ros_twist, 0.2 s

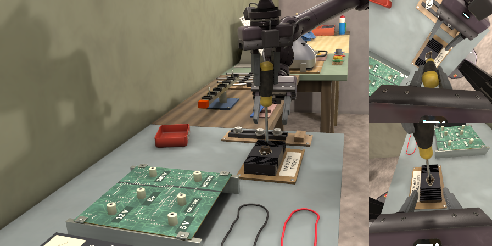R 429 -155 89, 11 78 -62, 99 -14 0, 60. L 437 -90 202, 0 0 -100, -94 -33 0, 31. Base. Camera 421 832 397, 21 -93 -30, -98 -20 -8

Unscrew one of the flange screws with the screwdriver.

right_twist: {linear: {x: 0.000, y: 0.000, z: 0.000}, angular: {x: 0.00, y: 0.00, z: 0.00}}
right_gripper: {position: 0.060}
left_twist: {linear: {x: -0.001, y: -0.005, z: 0.000}, angular: {x: -0.01, y: -0.01, z: 1.97}}
left_gripper: {position: 0.000}
cmd_vel: {linear: {x: 0.000, y: 0.000}, angular: {z: 0.00}}
